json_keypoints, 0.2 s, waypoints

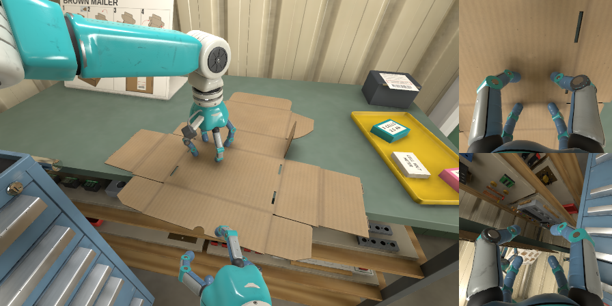R 289 57 -5, 69 47 -55, -28 88 39, 66, tips 0 -39 123, 39 0 123, 0 40 123, -40 0 123. L 534 115 16, 1 1 -100, -56 83 1, 66, tips 0 39 123, 39 0 123, 0 -40 123, -40 0 123. Base. Head 9 42. Camera 157 12 350, 73 11 -67, 15 -99 0
{"right": {"points": [206.3, 0.6, 61.3, 301.6, 19.0, -21.2, 277.3, 94.1, 11.8], "thumb": [0.0, -39.2, 123.5], "index": [39.4, 0.0, 123.2], "middle": [0.0, 39.8, 123.5], "ring": [-40.0, 0.0, 123.1]}, "left": {"points": [533.5, 114.1, 135.8, 510.2, 151.3, 16.1, 558.3, 79.6, 15.6], "thumb": [0.0, 39.5, 123.3], "index": [39.1, 0.0, 123.3], "middle": [0.0, -40.3, 123.3], "ring": [-39.6, 0.0, 123.4]}, "base": [0.0, 0.0, 0.000], "head": [0.152, 0.739]}

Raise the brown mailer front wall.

{"right": {"points": [224.4, -4.0, 107.4, 319.2, 14.8, 24.3, 294.8, 89.7, 57.5], "thumb": [0.0, -39.3, 123.5], "index": [39.2, 0.0, 123.3], "middle": [0.0, 40.1, 123.5], "ring": [-40.4, 0.0, 123.7]}, "left": {"points": [532.3, 114.1, 129.1, 508.4, 153.7, 9.8, 558.1, 80.3, 8.5], "thumb": [0.0, 39.4, 123.1], "index": [43.6, 0.0, 124.2], "middle": [0.0, -42.8, 123.4], "ring": [-39.7, 0.0, 123.5]}, "head": [0.152, 0.733]}
